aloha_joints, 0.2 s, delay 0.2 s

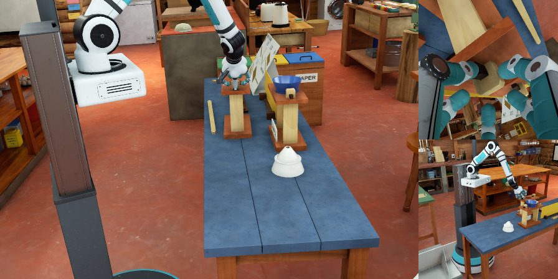R joints -7 39 114 86 33 -135, 602 204 249, 28 58 -77, 33 69 64, 46, tips 0 -31 147, 29 -9 146, 18 25 147, -18 25 147, -29 -10 147. Torso joints 887. Base. Camera -81 -1276 713, 32 86 -40, 92 -38 -7
[-0.124, 0.678, 1.984, 1.494, 0.569, -2.353, 0.29, 0.000, -0.031, 0.147, 0.029, -0.009, 0.146, 0.018, 0.025, 0.147, -0.018, 0.025, 0.147, -0.029, -0.010, 0.147, 0.887, 0.000, 0.000, 0.000]

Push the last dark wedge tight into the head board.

[-0.119, 0.675, 1.988, 1.493, 0.572, -2.357, 0.33, 0.000, -0.037, 0.146, 0.034, -0.011, 0.146, 0.021, 0.029, 0.147, -0.021, 0.029, 0.147, -0.034, -0.011, 0.147, 0.887, 0.000, 0.000, 0.000]
